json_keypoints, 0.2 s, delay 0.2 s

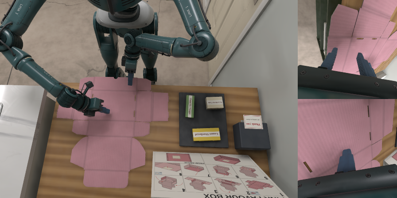R 493 -43 38, 0 54 -84, 0 84 54, 0. L 335 60 56, 50 -10 -86, 86 1 51, 51. Base. Camera 724 186 920, -32 -4 -95, -5 100 -3
{"right": {"points": [492.7, -108.0, 138.8, 493.3, -51.9, 32.2, 493.3, -35.0, 43.0]}, "left": {"points": [274.3, 72.8, 159.3, 365.5, 60.6, 74.4, 303.9, 60.0, 38.3]}, "base": [0.0, 0.0, 0.000]}

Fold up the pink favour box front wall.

{"right": {"points": [492.8, -109.9, 139.1, 493.9, -53.7, 32.6, 493.9, -36.9, 43.3]}, "left": {"points": [235.9, 23.1, 138.6, 327.1, 10.2, 53.8, 265.5, 9.6, 17.7]}, "base": [-0.2, -0.1, 0.000]}
